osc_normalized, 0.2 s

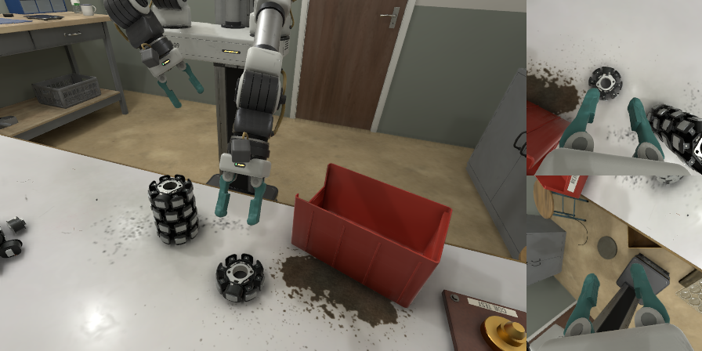R 470 114 970, -12 50 -86, 64 -62 -45, 45. L 696 330 875, 54 3 -84, -5 -100 -7, 41. Camera 1009 463 1183, -79 -23 -57, -31 95 4

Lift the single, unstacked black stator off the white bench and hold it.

[0.042, 0.076, -0.066, 0.145, -0.029, 0.133, -0.25, 0.135, -0.042, -0.035, 0.017, -0.142, -0.015, -0.14]
